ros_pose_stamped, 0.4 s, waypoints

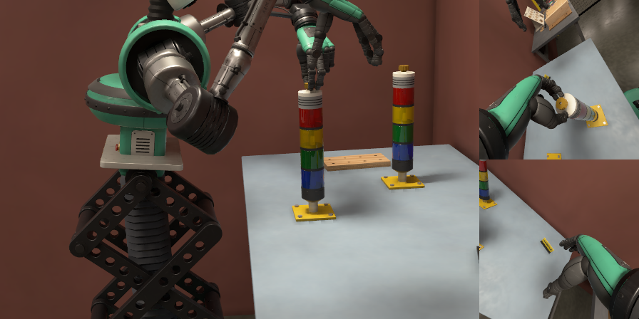R 379 -400 426, 0 1 -100, 100 0 0, 96, tips 15 -12 123, 21 106 124, 4 106 125, -13 107 122, -28 104 102. L 394 -77 335, -1 1 -100, -13 99 1, 33, tips 14 -23 124, 24 -71 125, 6 -71 125, -10 -41 64, -21 -39 59. Base. Camera 33 -1574 580, 11 96 -27, 99 -13 -6
right_pose: {position: {x: 0.3792, y: -0.3995, z: 0.4258}, orientation: {x: -0.706, y: -0.708, z: -0.002, w: 0.002}}
right_gripper: {position: 0.0960}
right_thumb: {thumb_x: 0.0149, thumb_y: -0.0121, thumb_z: 0.1230}
right_index: {index_x: 0.0211, index_y: 0.1057, index_z: 0.1242}
right_middle: {middle_x: 0.0040, middle_y: 0.1063, middle_z: 0.1253}
right_ring: {ring_x: -0.0125, ring_y: 0.1067, ring_z: 0.1216}
right_little: {little_x: -0.0282, little_y: 0.1044, little_z: 0.1022}
left_pose: {position: {x: 0.3938, y: -0.0770, z: 0.3349}, orientation: {x: 0.067, y: -0.998, z: -0.003, w: 0.003}}
left_gripper: {position: 0.0326}
left_thumb: {thumb_x: 0.0145, thumb_y: -0.0231, thumb_z: 0.1240}
left_index: {index_x: 0.0235, index_y: -0.0707, index_z: 0.1253}
left_middle: {middle_x: 0.0063, middle_y: -0.0708, middle_z: 0.1252}
left_ring: {ring_x: -0.0102, ring_y: -0.0408, ring_z: 0.0642}
left_little: {little_x: -0.0211, little_y: -0.0387, little_z: 0.0588}
base: {forward: 0.0000, left: 0.0000, turn_left: 0.000}

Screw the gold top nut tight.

right_pose: {position: {x: 0.3788, y: -0.3994, z: 0.4258}, orientation: {x: -0.707, y: -0.707, z: 0.000, w: 0.000}}
right_thumb: {thumb_x: 0.0149, thumb_y: -0.0120, thumb_z: 0.1231}
right_index: {index_x: 0.0211, index_y: 0.1056, index_z: 0.1243}
right_ring: {ring_x: -0.0126, ring_y: 0.1067, ring_z: 0.1216}
left_pose: {position: {x: 0.3916, y: -0.0782, z: 0.3363}, orientation: {x: 0.462, y: -0.887, z: -0.001, w: 0.006}}
left_gripper: {position: 0.0328}
left_thumb: {thumb_x: 0.0146, thumb_y: -0.0229, thumb_z: 0.1240}
left_index: {index_x: 0.0232, index_y: -0.0708, index_z: 0.1251}
left_middle: {middle_x: 0.0063, middle_y: -0.0709, middle_z: 0.1252}
left_ring: {ring_x: -0.0102, ring_y: -0.0406, ring_z: 0.0657}
left_little: {little_x: -0.0207, little_y: -0.0388, little_z: 0.0591}
base: {forward: 0.0000, left: -0.0001, turn_left: 0.000}
